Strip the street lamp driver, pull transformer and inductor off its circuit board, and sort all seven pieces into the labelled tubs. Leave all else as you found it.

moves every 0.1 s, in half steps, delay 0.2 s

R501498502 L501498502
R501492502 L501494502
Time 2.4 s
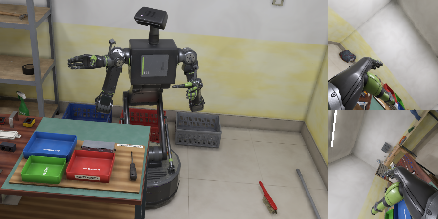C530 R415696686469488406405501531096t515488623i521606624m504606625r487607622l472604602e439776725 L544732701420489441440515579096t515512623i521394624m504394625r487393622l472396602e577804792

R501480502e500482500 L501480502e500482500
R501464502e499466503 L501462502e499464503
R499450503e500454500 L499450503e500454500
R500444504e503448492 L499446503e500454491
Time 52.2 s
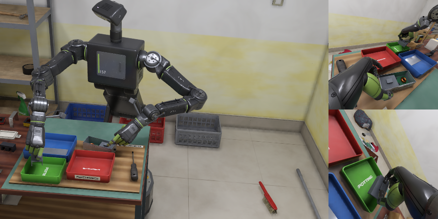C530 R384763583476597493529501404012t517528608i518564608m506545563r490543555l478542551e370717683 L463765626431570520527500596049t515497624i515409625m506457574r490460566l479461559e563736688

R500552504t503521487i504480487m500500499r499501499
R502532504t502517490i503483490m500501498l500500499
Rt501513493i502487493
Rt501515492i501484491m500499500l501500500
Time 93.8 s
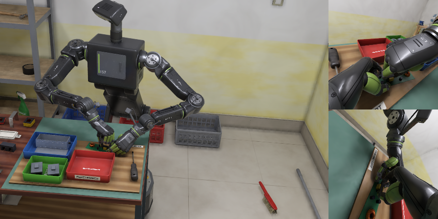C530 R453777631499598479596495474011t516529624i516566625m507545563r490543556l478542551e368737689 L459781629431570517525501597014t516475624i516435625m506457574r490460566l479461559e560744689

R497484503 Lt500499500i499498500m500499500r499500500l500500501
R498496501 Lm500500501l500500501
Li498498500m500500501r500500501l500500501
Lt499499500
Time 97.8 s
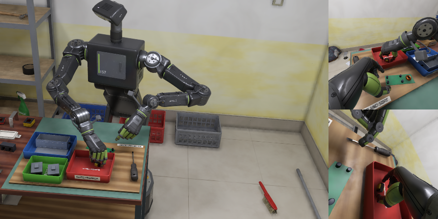C530 R448778599493598480584495447025t515519624i515575625m507543572r490541562l479540556e386732682 L469762632439579506510500599027t515482625i515423626m506456574r490460566l478461560e567732692

R499492503m500500501
R499470503r500500502l500500501
R499444503r500499501
R499430503r500499501e492462492
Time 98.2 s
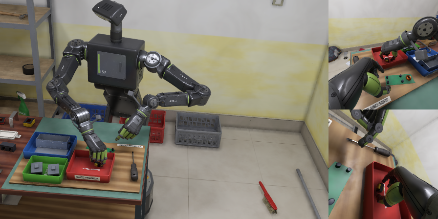C530 R448777599493598480584495447025t515519624i515575626m506544574r490541565l478540558e386731682 L469762632439579507510500599027t515482625i515423626m506456574r490460566l478461560e567732692

R497434503l501499501
R496458502
hold
R499498503
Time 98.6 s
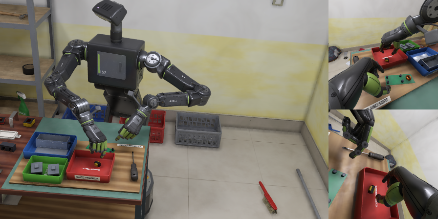C530 R448764599493598480584495447025t515520624i515575626m507544574r490540566l479539559e384725680 L469762632439579507510500599027t515482625i515423626m506456574r490460566l478461560e567732692

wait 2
Rt499497501i501504501m499500504
Rt499487502i501514501m499502520
Rt500476501i504521501m498523542
Rt500473498i506524498m498556545
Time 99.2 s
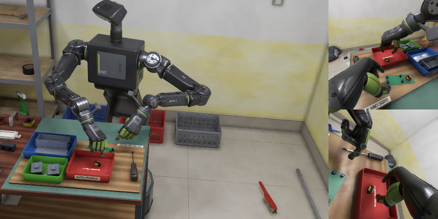C530 R448763599493598480584495447025t515519624i515575626m506543575r490540566l479539560e384724680 L469762632439579506510500599027t515482625i515423626m506456574r490460566l478461560e567732692

Rt501481497i506518497m501555529
Ri505509497m502537508
Rm502517500
hold
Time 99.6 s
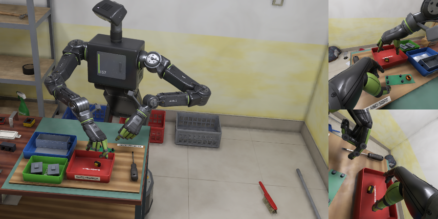C530 R448763599493598480584495447094t515490624i521603625m505595626r490540566l479539560e384724680 L469762632439579506510500599027t515482625i515423626m506456574r490460566l478461560e567732692

R499496507499502498500t500505501i501496500m500492500 L494500502
R491496526502514495500t500511501i501490500 L475508502499506498500
R482498545508526492500t500515501m500488500 L454520500498512496500
R478498555510532489500t500513500m500488500 L444524500498514496500
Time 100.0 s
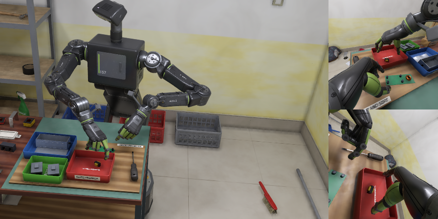C530 R448763600494598480584495446096t515489623i523600626m506603625r490540566l479539560e383724680 L469762632439579506510500599027t515482625i515423626m506456574r490460566l478461560e567732691

R479496557510534489500t499512500i500493499m500488500 L444524500498512496500
R481496556510534489500t499513500i500490500m500488500 L444524500498512496500
R483498557513534490500t500512500i500489500m500488500 L444526502498514496500
R482498558513532490500t500511500i500489500m500489500 L446524501498514496500
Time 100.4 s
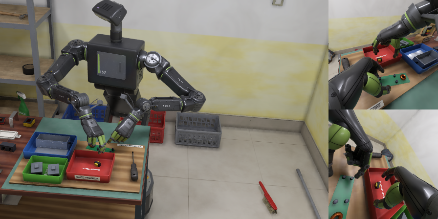C530 R444763610497599487570493429067t515506624i524590626m506586625r490540566l479539560e372727684 L459767632442580511519500598027t515482625i515423626m506456574r490460566l478461560e559739685

R481496556510532489500t500508500i500490500m500495500 L450522500498512496500
R479498557510534489500t500502500i500495500m500497500 L466514502
R480498554511534491500t500498500e472506516
R485502552513532490500t501507499i500493499m500494499r500500499l500500499
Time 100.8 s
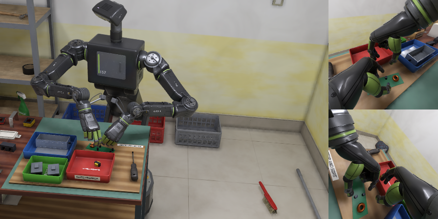C530 R441763622503600496550494414040t515520625i524576626m506573625r490540566l479539560e364730688 L447773632445582517529500596027t515482625i515423626m506456574r490460566l478461560e550745679

R490508548511528491500t500502500i500493499m500499500r499500500l500501500 L502496499500500500500
R490518533508518492500t501508499i500496499m500497499r500500499 L500498500
R492528521t500498500i500501500m500502500r500500501
R496536511i500501500
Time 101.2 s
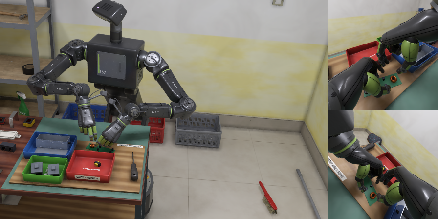C530 R437764633511599502528499404032t515523624i524572625m506570625r490540566l479539559e358733692 L446774632445582517530500595027t515482625i515424626m506457574r490460566l478461560e549745679

R500538504501500502500l500499500
R499524503
hold
R499498503
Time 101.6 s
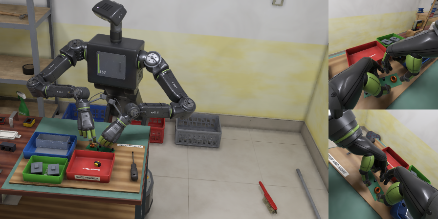C530 R437772635512599503525500403035t515522624i524572625m506571625r490540566l479539560e357738694 L446774632446582517530500595027t515482625i515424626m506457574r490460566l478461560e549745679

hold
hold
hold
L501498502
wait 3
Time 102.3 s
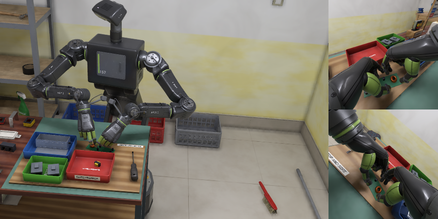C530 R437772635512599503525500403035t515522624i524572625m506571625r490540566l478539560e357738694 L446774632446582517530500595027t515482625i515424626m506457574r490460566l478461560e549745679

R498512501 L499510503
R498526501 L500522504500498500500
R499528503 L500526504
R499520503 L499518503
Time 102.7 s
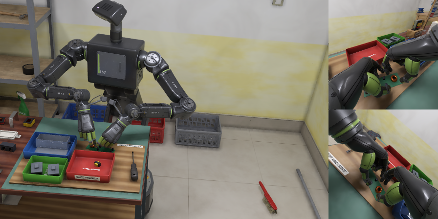C530 R436774635512599503525500403035t515522624i524572625m506571625r490540566l478539560e357738694 L446776632446582517530500595027t515482625i515424626m506457574r490460566l478461560e549746679

L499510503
R499502503
R499498503
hold
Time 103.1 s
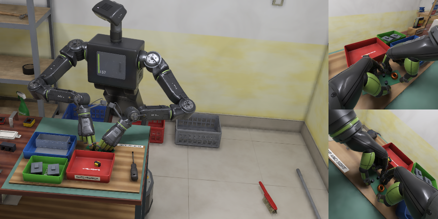C530 R436778635512599503525500403035t515522624i524572625m506571625r490540566l478539560e357741696 L446780632445582517529500596027t515482625i515424626m506457574r490460566l478461560e549748680

Rt500505500i500496500m500496500 Lt500495500i500506500
hold
Ri500496500m500496500 Lt500495500i500507500
Rt500504500i500496500m500496500 Lt500495500i500507500
Ri500496500m500496500 Lt500495500i500502500
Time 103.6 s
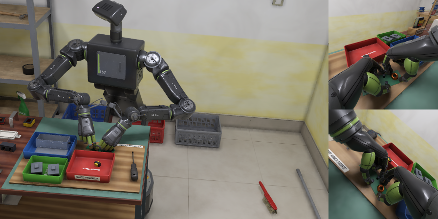C530 R436778635512599503525500403028t515526624i524569625m506568625r490540566l478539560e357741696 L446780632445582517529500596021t515478625i515428626m506457574r490460566l478461560e549748680

Rt500503500i500496500m500496500 Lt500490498i501511497m500500499r500500499l501500499
Rt500504500i500496500m500496500 Lt501480494i503521493m500500497r500500497l501500497
Rt500499500i500496500m500501500 Lt503472490i505530489
Ri500496500 Li504528490m500500497r500500497l501500497
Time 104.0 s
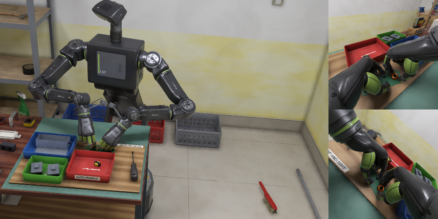C530 R436778635512599503525500403021t515528624i524564625m506564625r490540566l478539560e357741696 L446779632445582517529500596018t515476625i515431626m506456574r490460566l479461560e549748680

Rt500507499i500498500m500497499r500500499 Lt501479494i502521493m500500497r500500497l501500497
Rt501518495i498492497m500491497r500500497l501501498 Lt499495499i499501500m500500497r500500497
Rt502522493i498491496m500489496 Lt499496499i500501500m500500497r500500497l500500498
Rt502517495i498492497m500494498r500500497l501501497 Lt498512504i498491505m500500505r500500505l499500504
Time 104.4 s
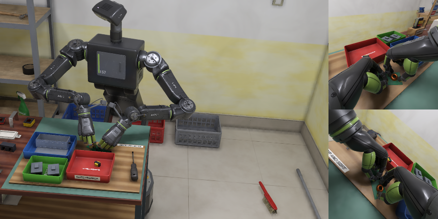C530 R436778635512599503525500403020t515529624i524563626m506563625r490540566l478539560e357741696 L446779632445582517529500596000t518460620i518450620m506456570r490460562l479461556e549748680

Rt502518494i499490497m500493497r500500497
Rr500500497l500500498 Li499494504
Rr500500497l500500498 Li500502501
Rr500500497l500500498 Lt499502500i500503500
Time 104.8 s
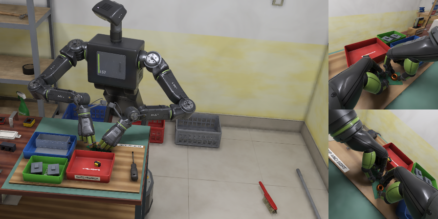C530 R436778635512599503525500403017t515531624i524563625m506561624r490540562l479540556e357741696 L446779632445582517529500596007t516471624i516442625m506456574r490460566l478461559e549748680

Li500505500
Rr500501497l500501498 Li501505500
Li501505500
Lt501489498i502509496m500500499r500500499
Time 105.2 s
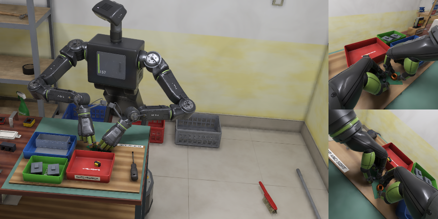C530 R436778635512599503525500403017t515531624i524563625m506561624r490540559l479540554e357741696 L446780632445582517529500596007t515472624i516445626m506456574r490460566l478461559e549748680

Rr500501499l500501498 Lt502478494i503518491m500500497r500500497l501499498
Lt503471490i505524486
L501498502t501485495i501511494m500500499r500500499l501500499
Rr499501499 L503498503500502500500t500501500i499493501m500500502r500500502l500501501
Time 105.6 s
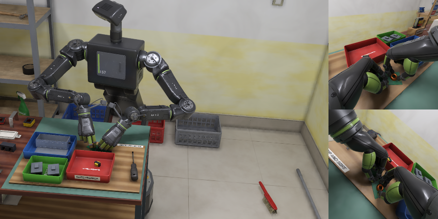C530 R436778635512599503525500403017t515531624i524564625m506562624r490541557l478542551e357741696 L446779632445582517529500596000t516464623i519455622m506456572r490460564l479460558e549748680

L504498505t500508501i498485503l500500502
L504498505500502500500t499505502i496486503m500500502l500500502
L504500505500504500500t500502501l500500501
L502506506i498496501
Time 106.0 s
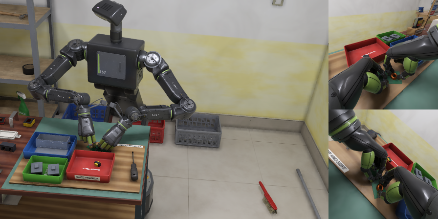C530 R436778635512599503525500403017t515531624i524564625m506561624r490542556l478542551e357741696 L447779632445582518530500595001t515467623i518446624m506456574r490460566l479461559e549747680

L502510504i499499500
L500514504
R499496503 L499514503
R499492503 Lt499500500
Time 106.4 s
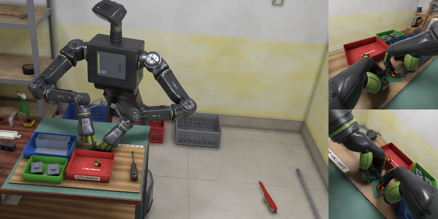C530 R436778635512599503525500403017t515531624i524564625m506562624r490542556l478542551e357741696 L447781633445582518532500595004t516467624i516440626m506456574r490460566l479461560e550747681

R498486501t503518494i498489496m499492496r500501499 L501512506501500497500i499498500
R498482501t503521493i497487496m499490496 L501512506
R499480503t502518493i498491497m499492497r500501500 Li498497501
R498472501t502516494m500492497 Li498496501
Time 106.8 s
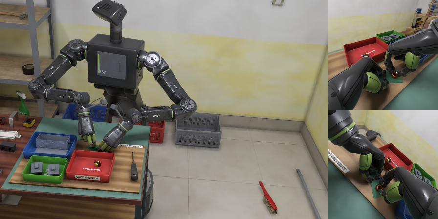C530 R436777635512599504525500403007t516537622i524559624m506560624r490543556l478542551e357740695 L447781632445582517532501595003t515467624i516442624m506456574r490460566l479461560e550748682

R498474501t501510496i499494498m500495498 Lt500498500i499499501
Rt498486505i501505502m501506504r500499503l501499502 Lt500501500i499496501
Rt498491505i501501502m501502504r500497510l501497509
R501498502t498493505 Lt500501501i499495502
